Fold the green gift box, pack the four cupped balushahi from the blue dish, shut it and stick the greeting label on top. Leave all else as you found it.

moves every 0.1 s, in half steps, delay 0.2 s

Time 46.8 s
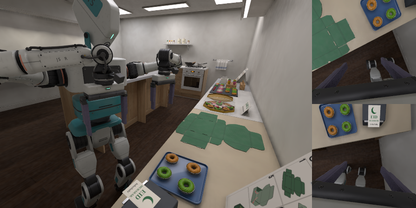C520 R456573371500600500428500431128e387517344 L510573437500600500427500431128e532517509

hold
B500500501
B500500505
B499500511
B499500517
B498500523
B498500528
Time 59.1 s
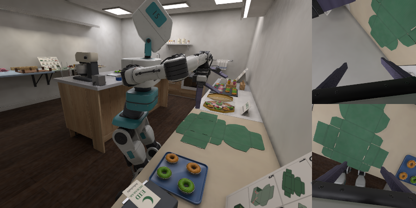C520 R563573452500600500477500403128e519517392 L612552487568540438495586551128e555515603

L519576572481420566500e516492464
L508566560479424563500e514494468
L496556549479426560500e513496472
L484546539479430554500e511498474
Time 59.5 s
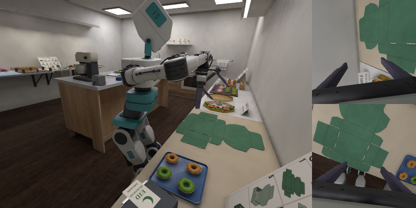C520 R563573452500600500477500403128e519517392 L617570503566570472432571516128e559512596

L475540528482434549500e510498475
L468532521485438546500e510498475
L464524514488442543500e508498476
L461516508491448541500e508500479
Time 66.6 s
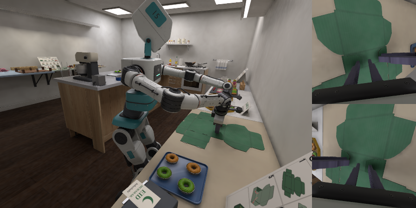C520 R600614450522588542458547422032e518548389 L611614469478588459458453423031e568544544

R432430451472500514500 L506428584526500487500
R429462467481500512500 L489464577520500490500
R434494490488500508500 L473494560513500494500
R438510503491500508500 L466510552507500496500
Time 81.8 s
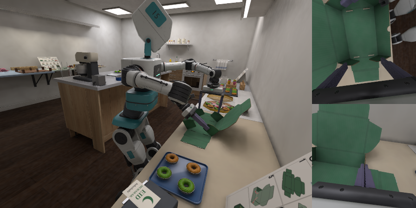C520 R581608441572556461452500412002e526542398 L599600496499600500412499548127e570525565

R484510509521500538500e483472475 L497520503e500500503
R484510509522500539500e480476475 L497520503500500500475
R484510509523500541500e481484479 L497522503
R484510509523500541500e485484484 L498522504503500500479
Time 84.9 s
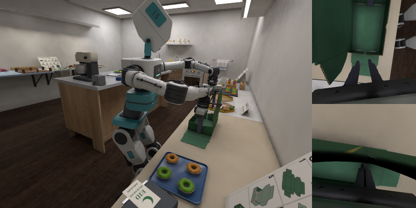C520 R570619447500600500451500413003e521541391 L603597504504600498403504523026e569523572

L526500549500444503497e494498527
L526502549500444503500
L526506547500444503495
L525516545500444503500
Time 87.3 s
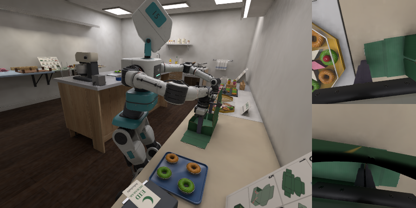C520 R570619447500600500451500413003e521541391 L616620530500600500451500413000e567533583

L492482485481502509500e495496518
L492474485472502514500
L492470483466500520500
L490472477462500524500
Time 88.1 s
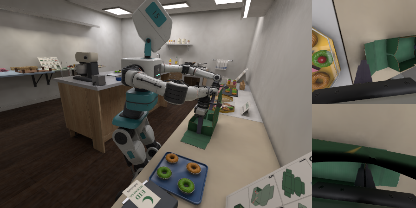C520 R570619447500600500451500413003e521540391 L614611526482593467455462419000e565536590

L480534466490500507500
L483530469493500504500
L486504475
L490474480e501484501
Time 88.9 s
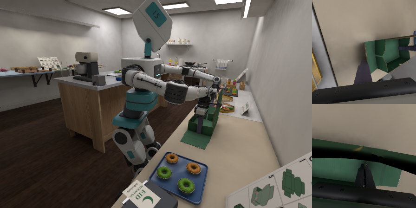C520 R570619447500600500451500413003e521540391 L608610515475586455458448425000e565540589

L483488469500502500540
L482494468500502500540
L481502464500500500540
L477510459500500500510
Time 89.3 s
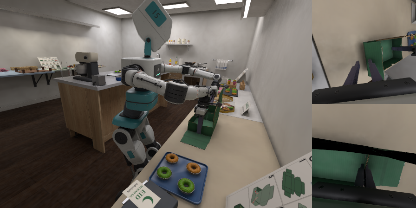C520 R570619447500600500451500413003e521540391 L605604510474585454458447426044e565537589

L474510453
L473510452501500501476
L473510452504500499500e508492476
L474510456506500497500e508488476
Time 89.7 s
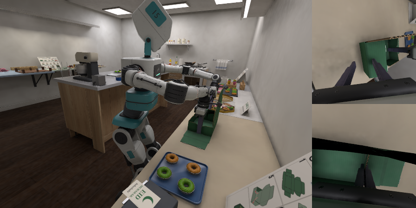C520 R570619447500600500451500413003e521540391 L600604500474584453458446427053e566538587

L483508472
hold
hold
hold
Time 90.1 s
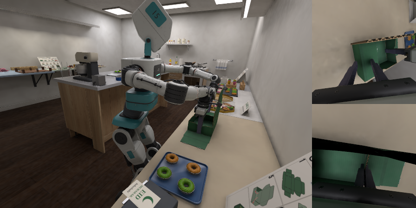C520 R570619447500600500451500413003e521540391 L596604493475585455458448426050e567536583

L500506494509500483491
L500508492516498467500
L502510493519496458500
L503514497518494457500
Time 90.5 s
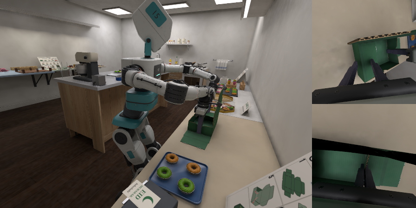C520 R570619447500600500451500413003e521540391 L595605492482589458454455424050e567535583

L504516499516494458500
L504520502513492461495e499460484
L504526502508492461500e501474483
L504534502503492459500
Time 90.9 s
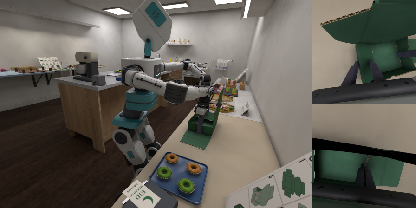C520 R570619447500600500451500413003e521540391 L596607492514594470447481417037e567526583

L507538505499490457500
L508534506498490459500
L513522515501486459500
L517510522503482462464
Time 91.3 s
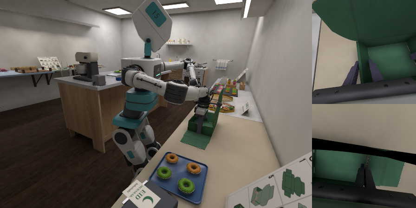C520 R570619447500600500451500413003e521540391 L596614492545585473450499413036e568524579

L512502516503488476500
L509504510
hold
L507508502504496499500
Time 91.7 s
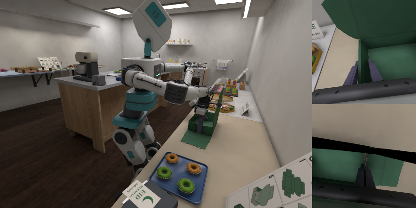C520 R570619447500600500451500413003e521540391 L598615495564573476457508410030e569531575

L503514494497506506500
L499520490488512511500
L500520494493506507500e496506517
R499512501
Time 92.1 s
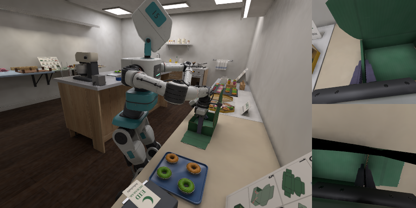C520 R570619447500600500451500413003e521540391 L598615495560573468451502413009e568531581

L503520497503500503500
hold
hold
R500512500500502500527
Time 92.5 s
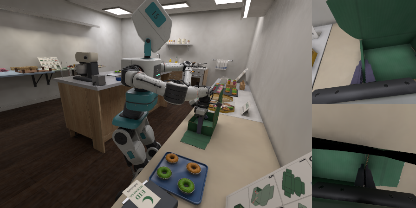C520 R570619447500600500451500413003e521541391 L598615495559573466450500413009e567531583

hold
hold
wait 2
R498512491499500501500 L501518499
R498504491
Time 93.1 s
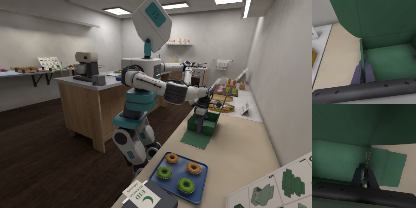C520 R570619448501600500451501413026e521541392 L598615494559573467450501413009e567531583

R499468490
R502426490e496458493
R507402493e497448494
R513406502501500499491e499454501
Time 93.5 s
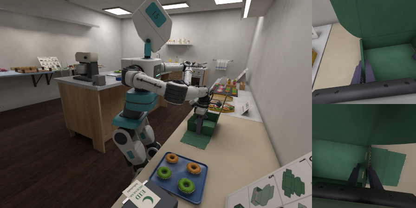C520 R570617447500600500451500413030e521540391 L598615494559573467450500413009e567531583

R531432528505500493500
R551460559508498488481
R566476575508498485500
R567490580509500483470
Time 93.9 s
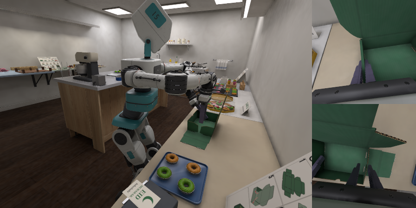C520 R573598449503600502451503413030e521530392 L598615494559573467450501413009e567531583

R568496581509500483500
R565498581511498485500e537498556
R562500584508498488500
R558506582505500490500
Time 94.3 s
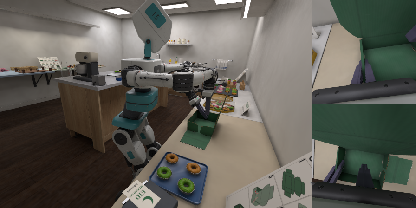C520 R587594466514599508453514413000e530530402 L598615494559573467450501413009e567531583

R554516581
R549522575
R532534550
R515546519
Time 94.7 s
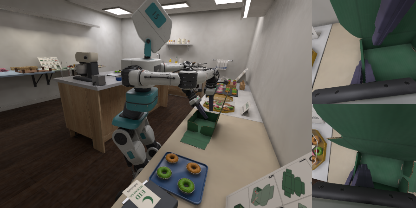C520 R599595484520597512454520413000e538531418 L598615494559573467450501413009e567531583

R504548502
R503540500
R503536500 L501518499
hold
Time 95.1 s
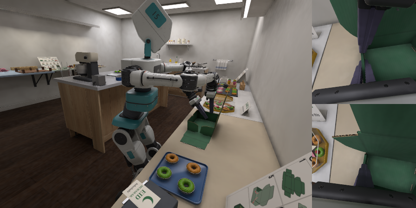C520 R603602491521597512454521413000e540535426 L598615494559573467450500413009e567531583

hold
hold
hold
hold
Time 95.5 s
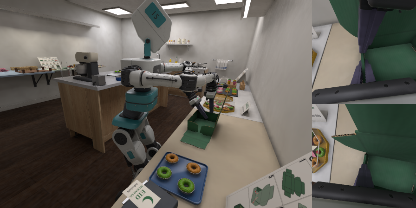C520 R603602491521597513454521414000e540536426 L598615494559573466450500413009e567531583

R501536499 L501518499500500503507
R501538499
hold
hold
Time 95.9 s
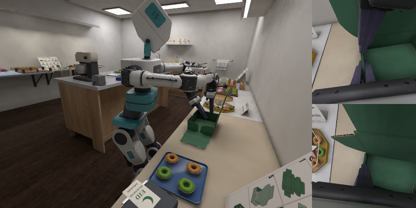C520 R603602491521597513455522414000e540536426 L598615494559573466450500413009e567531584

L501514499501500501507
hold
hold
hold
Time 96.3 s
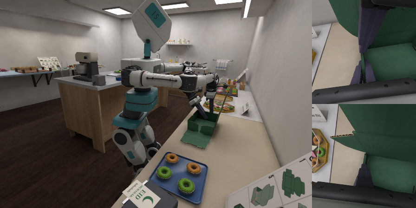C520 R603602491521597513455522414000e540536425 L598615494558574466450500413010e567531584

hold
hold
hold
R500498497e500488500 L501510499501500501490
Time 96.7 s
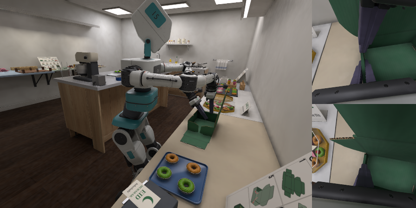C520 R603602491521597513455522414000e540536425 L598616494558574466450500413010e567531583

R496468490e498470491
R475452461497500506500 L501508499
R448462425494502511500
R435482405492502512500
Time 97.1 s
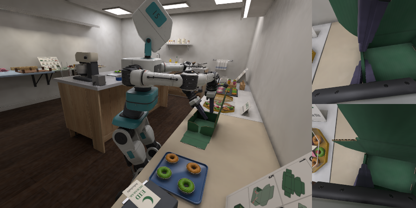C520 R603599490520597512454521413000e540533425 L598616494558574466450500413009e567531583

R430494396491500514500
R427498393491500517500e457486423
R426498394492500518500
R426498394492500515500
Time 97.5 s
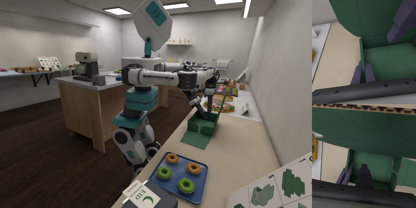C520 R590594472513599507452512413000e534530409 L598616494558574466450500413009e567531583

R427500393492502512500
R427502393495500510500
R429504395497500508500e421500428
R429504395e411500432
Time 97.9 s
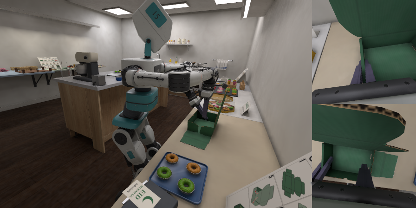C520 R574594449503600501451503413000e522529392 L598616494558574466450500413009e567531583

R430508396e401506436
R434526403e403514447
R443548414e411522459
R458580433e432528473
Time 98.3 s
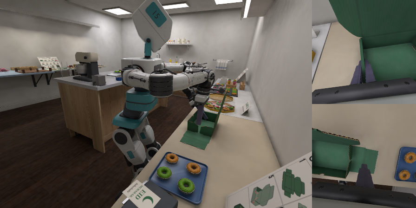C520 R559595426501600500451501413000e502530377 L598616494558574466450500413009e567531583

R471596453
R487566477
R496522493
hold
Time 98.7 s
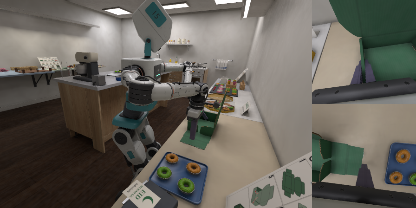C520 R550610411500600500451500413000e487536370 L598616494558574466450500413009e567531583

hold
R501518499
R500536500500502500500
R500538500
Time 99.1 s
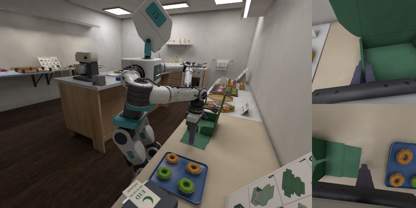C520 R549613410500600500451500413000e486536370 L598616494558574466450500413009e567531583

R501528501
R508514509
R509504516
R512502519
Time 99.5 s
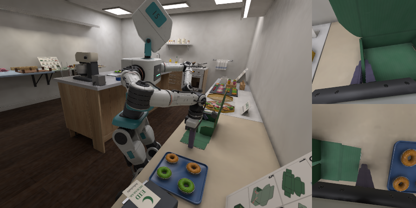C520 R549620410500600500450500413000e487539370 L598616494558574466450500413009e567531583

R509500516
R509496513504500496500
R509490513510500493500
R506480513518498490500
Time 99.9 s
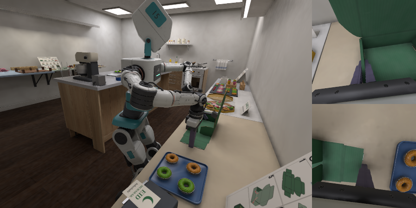C520 R550620412499600499450499414000e490539371 L598616494558574466450500413009e567531583

R508472515526498484500
R509470519534500480500
R512468522539500478500
R516470529541498477500
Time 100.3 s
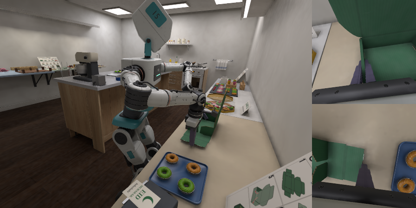C520 R551617413506599510450511414000e483539369 L599616495558574467450500413009e567531583

R518476535541498477500
R522498539536500478500
R522522539529500482500
R518532529519500488500
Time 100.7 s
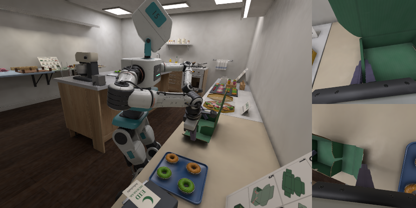C520 R553610417521591537455542421000e470539367 L599616495558574467450501413009e567531583

R516530523510500493500
R514502522506500497500
R512472519500500500500e510490499
R514454525494500503500e521482500
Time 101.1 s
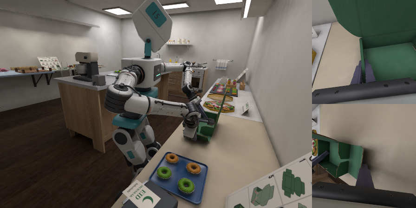C520 R557616424529582550459558429000e469541367 L598616495558574467450501413009e567531583

R518454532493500504525
R517464533496500504500
R516478529497498503540
R514488528499498501540
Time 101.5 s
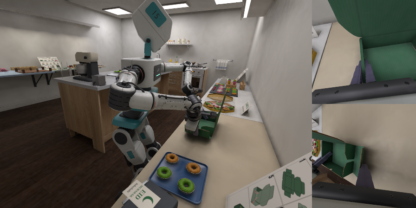C520 R560608427528584547458554427000e473539367 L599616495559574467451501413009e567531583

R517494531500500500540
R519502536500500500540
R522508539500500500519
R525510542
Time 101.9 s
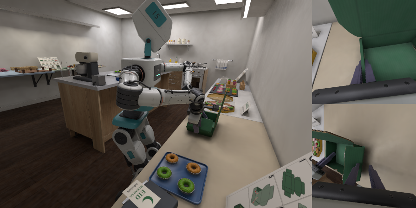C520 R563604433527585546458553427043e479538368 L599616495558574467451501413009e567531583

R528510545499500501485
R529508547497500503500
R525510542496500504500
R517504528
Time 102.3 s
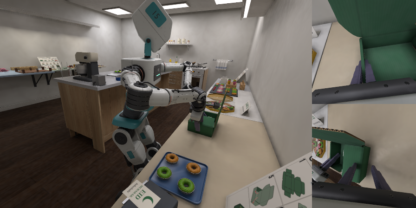C520 R568604443527584547458554427051e488540370 L598616495558574467450501413009e567531583

R507502510
hold
R501504499499500501500
hold
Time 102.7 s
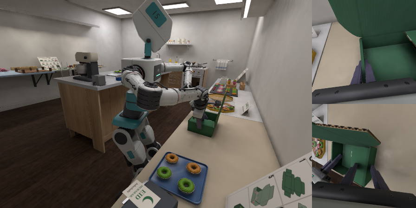C520 R572604449526585545457552426050e495540373 L598616495558574467450500413009e567531583

hold
hold
R501504499480500499491
R503506497462502497500
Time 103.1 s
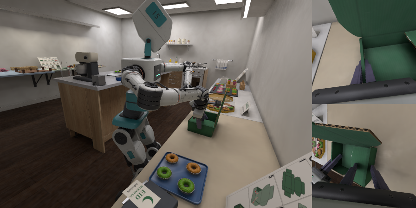C520 R572605449526586545457552426050e495540373 L598616494558574467450500413009e567531583

R504508499455504495500e558468528
R504512496454506493488
R503516497455506492500
R504520499457508491500
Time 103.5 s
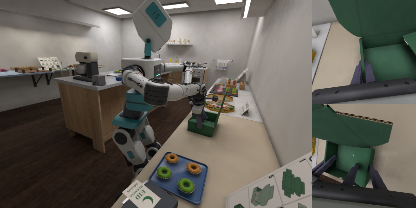C520 R572606449528593525457535417042e503536377 L598616494558574467450500413009e567531583

R504530499461508487500
R503536497464508481500
R500540494464510478500
R499536490463512477500
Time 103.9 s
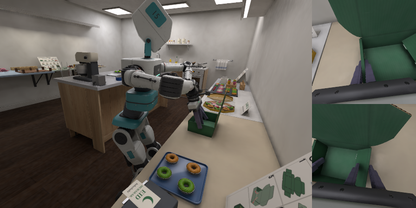C520 R573609448537593492454511412037e516533387 L598616494558574467451500413009e567531583

R494524481463514480500
R487510477465516483464e542516559
R490502482478512490500
hold
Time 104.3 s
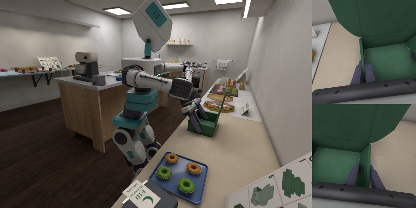C520 R572615446550579465447495415036e528538399 L598616494558574467450500413009e567531583

hold
hold
hold
R503508494497502506500
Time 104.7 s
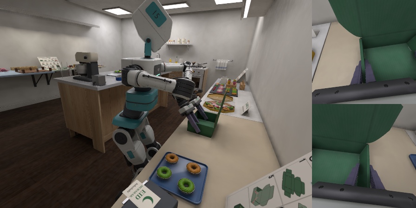C520 R571615445552573456444492418032e531539404 L598616494558574467450500413009e568531582

R507514502504494502500
R508520503513488496500
R507520502510494499500
hold
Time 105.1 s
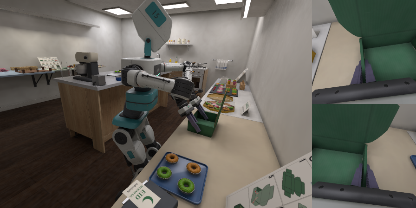C520 R571615445557573462448496415012e529539401 L598616494558574467450500413009e567531583

hold
hold
L500506497499500501521
hold
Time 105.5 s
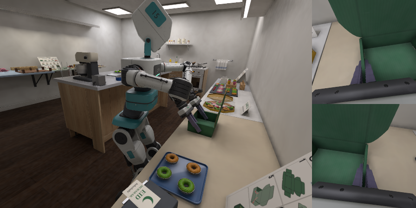C520 R571615445559573466451500413009e527539398 L598616494558574467451500413009e567531583

hold
hold
R503518500503500503500
hold
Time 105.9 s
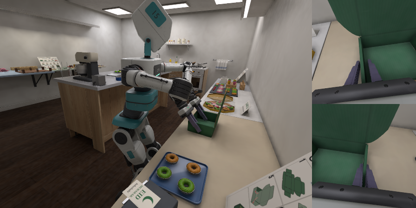C520 R571615445559573466450500413009e527539398 L597617494558574467450500413030e567531583

L506496500501500501500
L507472502509500513500
L507442502516500526500
L506426497518500532500
L502428493518502532494
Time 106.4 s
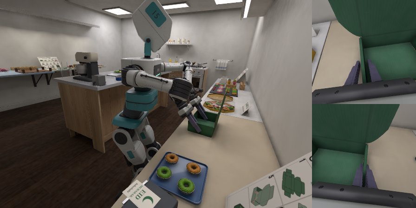C520 R571615445559573466450500413009e527539398 L598614495555577469451500413030e567528582

L493440471514502533500
L481454447510504534484
L469472421504504534500e508494428
L462486405498504531493e508506417
